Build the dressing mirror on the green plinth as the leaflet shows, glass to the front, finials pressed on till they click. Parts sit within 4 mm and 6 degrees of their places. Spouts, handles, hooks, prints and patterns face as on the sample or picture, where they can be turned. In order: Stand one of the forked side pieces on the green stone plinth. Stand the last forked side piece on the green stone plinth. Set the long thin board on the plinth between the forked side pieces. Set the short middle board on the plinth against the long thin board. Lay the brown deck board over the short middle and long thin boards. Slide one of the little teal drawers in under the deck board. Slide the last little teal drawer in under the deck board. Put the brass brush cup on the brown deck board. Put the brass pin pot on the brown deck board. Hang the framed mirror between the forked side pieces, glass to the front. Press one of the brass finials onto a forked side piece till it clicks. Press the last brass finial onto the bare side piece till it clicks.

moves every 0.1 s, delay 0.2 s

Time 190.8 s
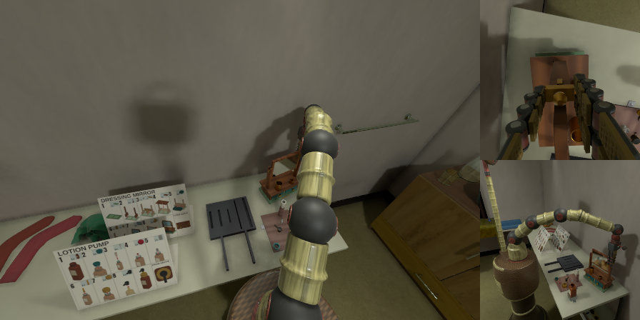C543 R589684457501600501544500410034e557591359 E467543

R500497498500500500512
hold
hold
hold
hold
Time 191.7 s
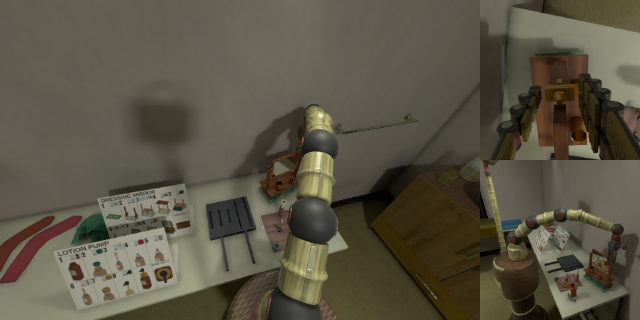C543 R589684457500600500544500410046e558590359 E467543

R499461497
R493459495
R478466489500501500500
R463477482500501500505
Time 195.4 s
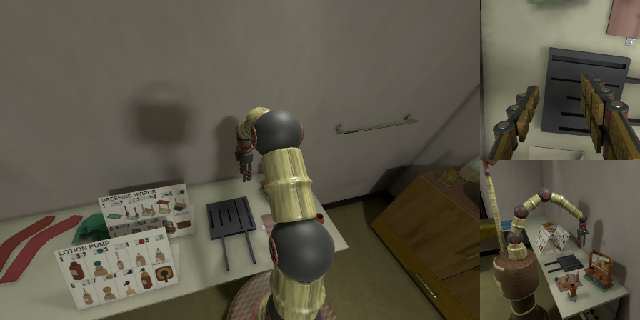C543 R504686421500600500539500408051e518560333 E467543

B517548499
B519555499
B521558499
B521557499
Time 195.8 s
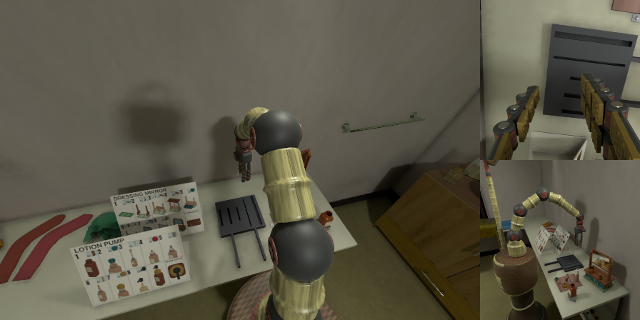C543 R502686421500600500539500408051e519560333 E467543

B519553499
B515545499
B512533500
B507520500
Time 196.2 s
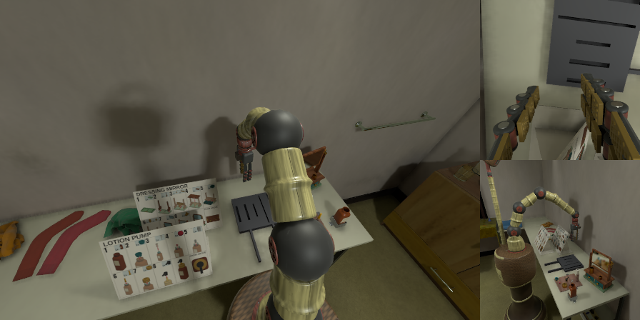C543 R505686421500600500539500408051e522560334 E467543

hold
hold
hold
hold
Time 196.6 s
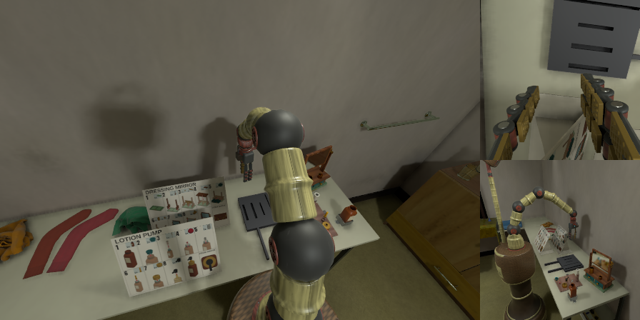C543 R506686421501600500539500408051e520560334 E467543

hold
hold
hold
hold
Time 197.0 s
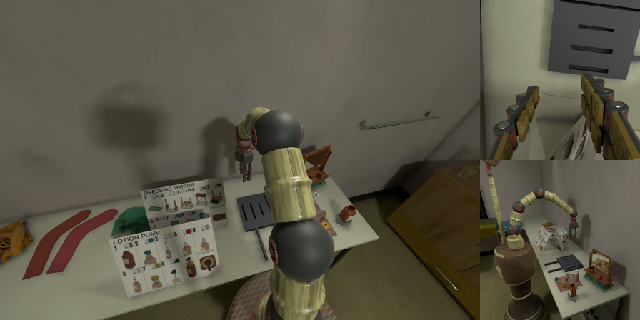C543 R504686421500600500539500408051e518560333 E467543

R497486497
R490474494
R476469488
R463474481500501500500
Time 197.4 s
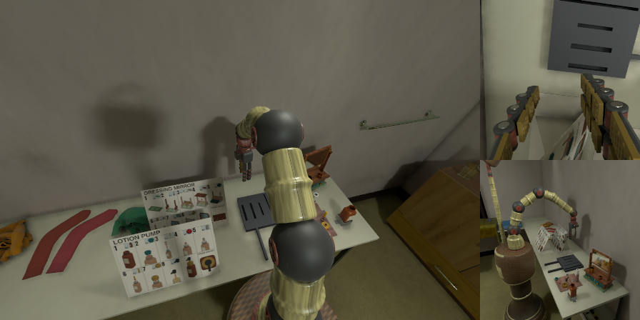C543 R503683420500600500539500408051e518559332 E467543

R453482478
R449491477500501500500
R449498477
R450500477499501500500
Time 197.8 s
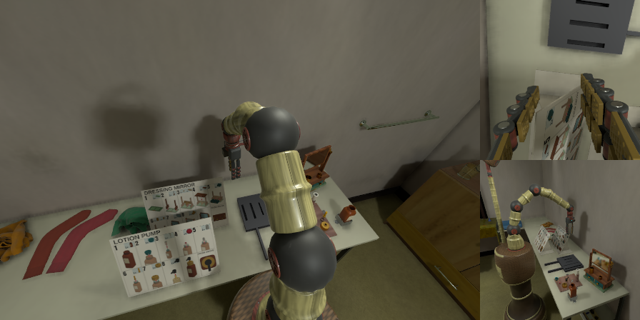C543 R487674414500600501538500407051e513554326 E467543

R450501476
R450501476500501501500
R450502476500501501500
R450502477
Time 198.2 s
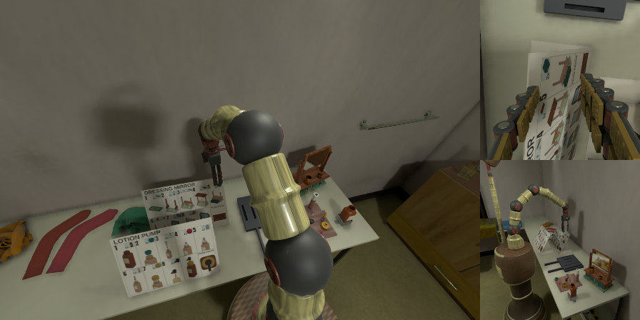C543 R468674406501600500537500407051e505554321 E467543

R450502477500501501500
R450501478500501501500
R450501477
R451502477500501501500
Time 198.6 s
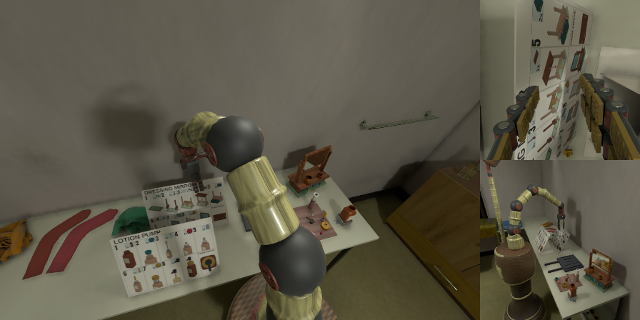C543 R444676395501600500535500406051e496555319 E467543

R451501477
R451501478500501501500
R451501478
R451502477499501501500
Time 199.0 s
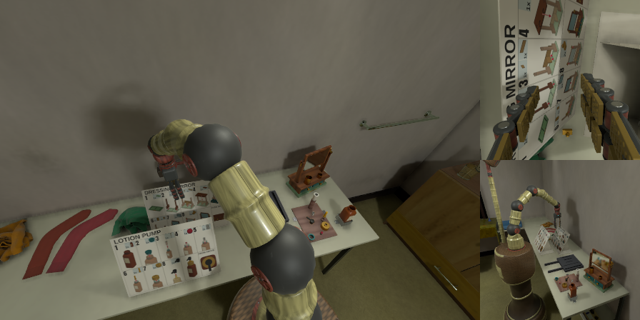C543 R422677386501600501534500406051e486558317 E467543

R451501477
R451501478500501501500
R451502478
R451503477500501501500
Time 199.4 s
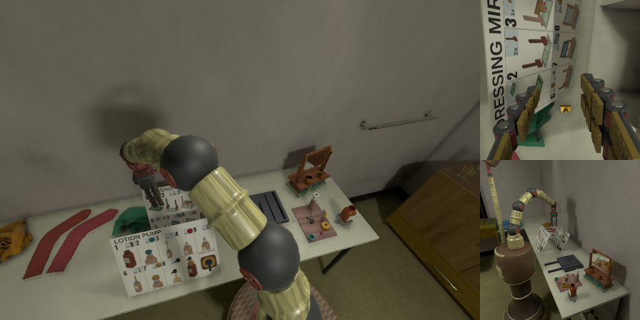C543 R401678377501600500533500405051e475563315 E467543

R452507478
R454513479500501501500
R458523481
R464533483500501501500
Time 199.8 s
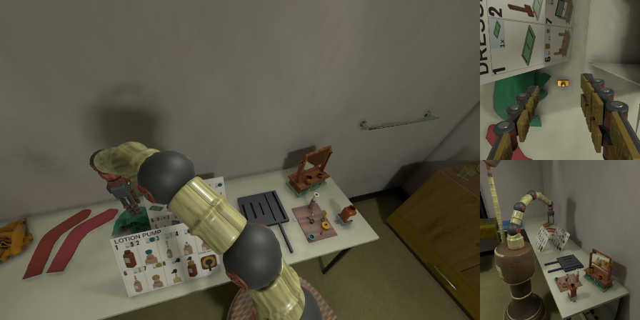C543 R379681368501600500531500405051e463571313 E467543

R474542487
R484548492
R494552496
R499554499
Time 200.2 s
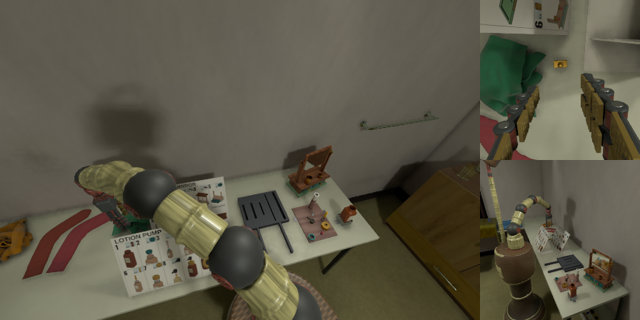C543 R365696361502600500530499405051e451584313 E467543

R502554500
R503553500
R503544500
R503532500
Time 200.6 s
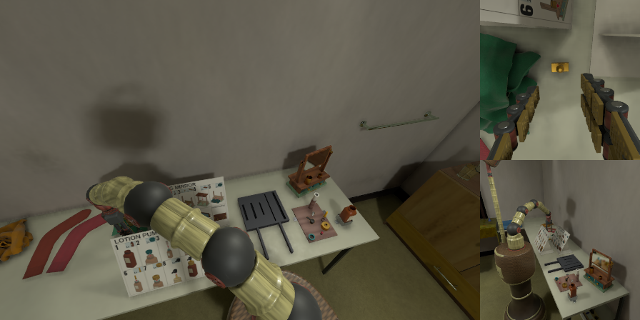C543 R364720361501600500530499405051e445597315 E467543

R502515501
hold
hold
hold
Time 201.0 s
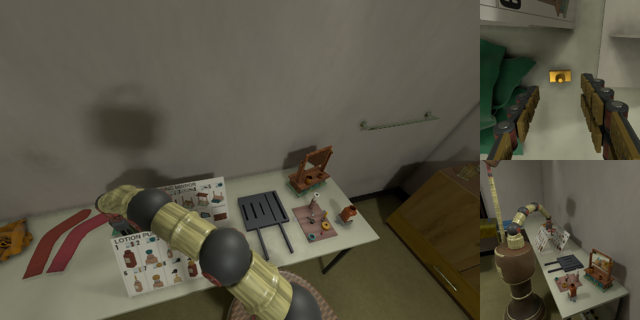C543 R364732361501600500530500405051e442606317 E467543

hold
hold
R502498500
R503498500
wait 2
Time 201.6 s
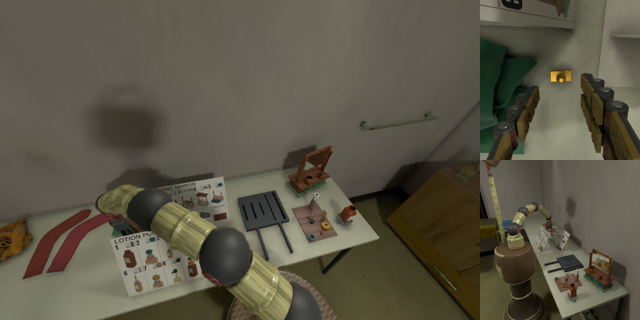C543 R364732361501600500530500405051e442606317 E467543

hold
R502506499
R503515499
R503522498
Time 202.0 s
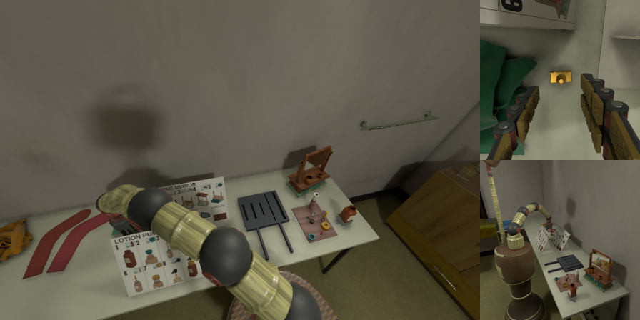C543 R364732361500600500530500405051e442606317 E467543

R502522499
R502520499
R502517499
R502514499
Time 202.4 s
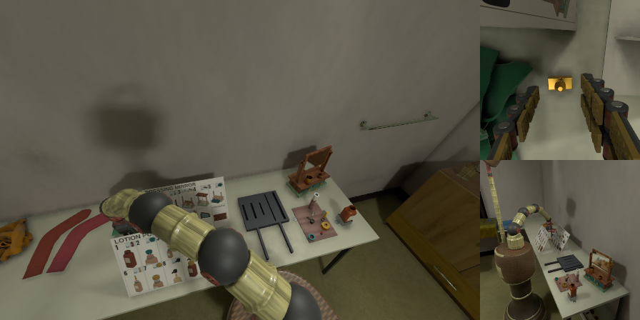C543 R364740361501600500530500405051e441611318 E467543

R502512500
R502507500
R501501500
hold
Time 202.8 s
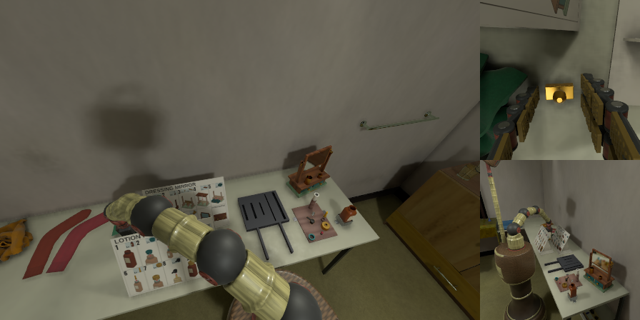C543 R365748361501600500530500405051e440617318 E467543

R502498499500500500460
R502498499500500500460
R501498500500500500460
hold
R502498500500500500460
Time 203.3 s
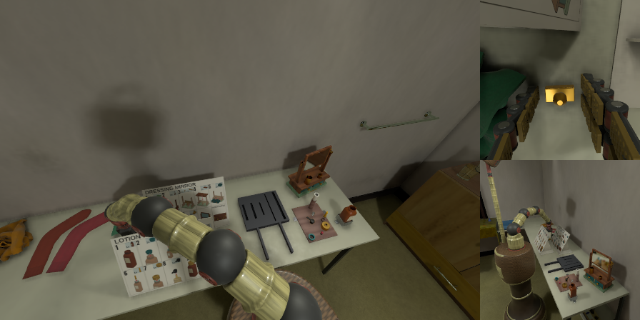C543 R365749361501600500530500405051e439617318 E467543

R502498499500500500462
hold
hold
hold
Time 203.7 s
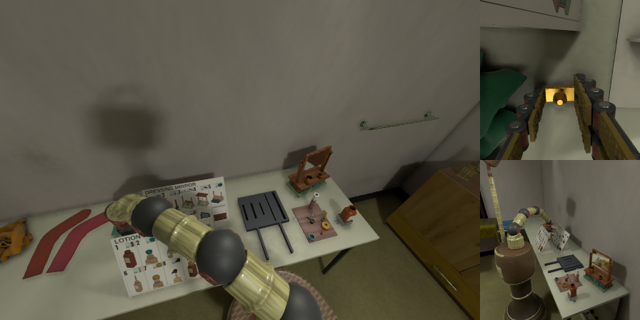C543 R365749361501600500530500405034e439617318 E467543

hold
R501497500
R501492500
R502485500
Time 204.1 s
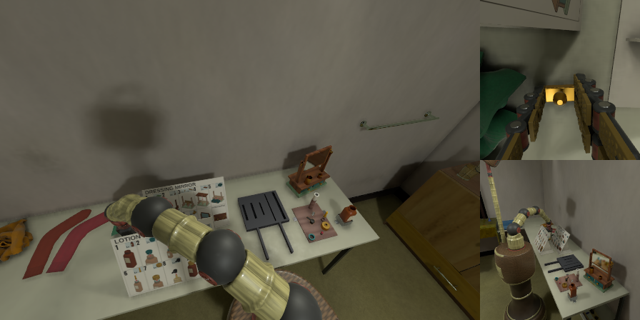C543 R365749361501600500530500405034e439617318 E467543

R502478499
R502475499
R501482500
R501492500
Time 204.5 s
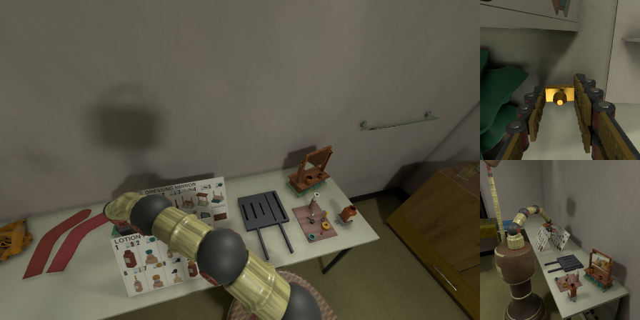C543 R365744361501600500530500405034e440614318 E467543

hold
hold
R501485499
R502470499
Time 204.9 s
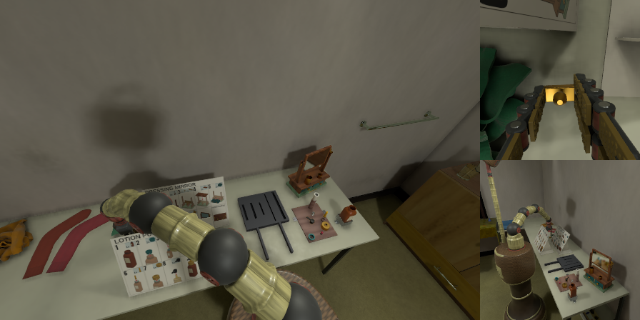C543 R364740361501600500530500405034e440611318 E467543

R502452500
R503443500
R506437502500502500500
R511439504499504500500
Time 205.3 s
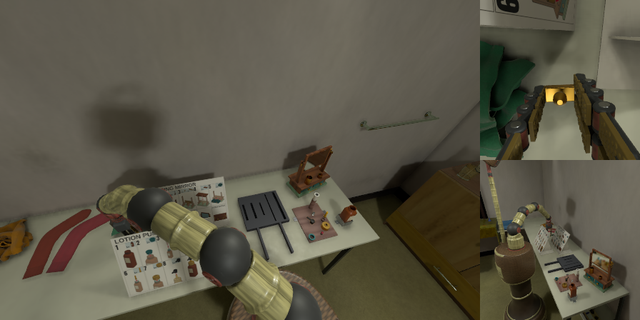C543 R365730361500600500530500405034e443604316 E467543

R521443508499508500500
R532449511499512499500
R543458515500516499500
R551468518500519499500
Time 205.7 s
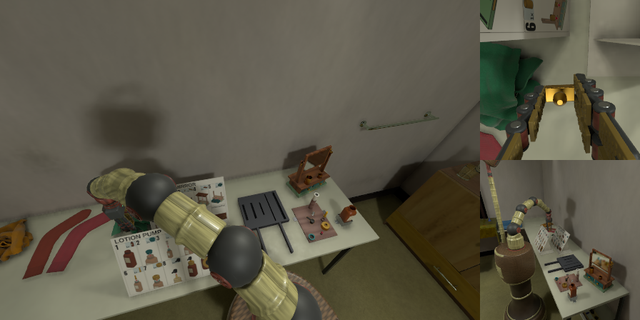C543 R369705363500600500524500403034e451587315 E467543

R555479520500521499500
R557486522500522499500
R559490522499522499500
R558490522500522499500
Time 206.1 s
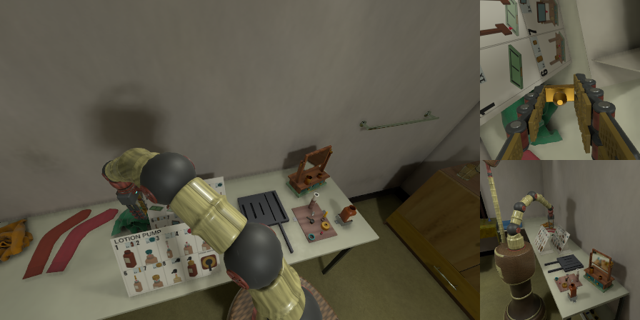C543 R385692368500600500503500400034e464572315 E467543

R558490522500522499500
R558490521500522499500
R559490521500522500500
R559490521500522499500
